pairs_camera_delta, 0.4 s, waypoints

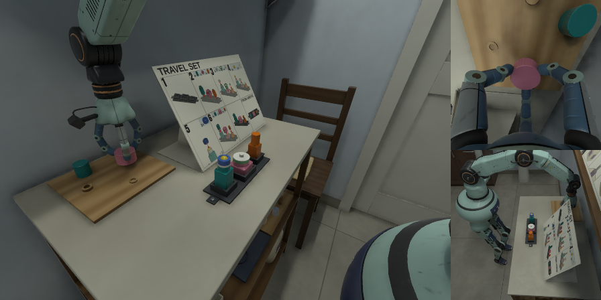R -274 1 552, -2 86 51, -55 -43 71, 46, tips 0 -31 146, 26 15 146, -27 16 146. Base. Camera 1144, 1 -86 -50

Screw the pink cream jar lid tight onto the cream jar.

position x=+83 y=-8 z=-45 rotation rx=+1.2 ry=-36.2 rz=-21.7 grip=-15 thumb thumb_x=+0 thumb_y=+14 thumb_z=-5 index index_x=-18 index_y=-10 index_z=-7 middle middle_x=+18 middle_y=-10 middle_z=-8
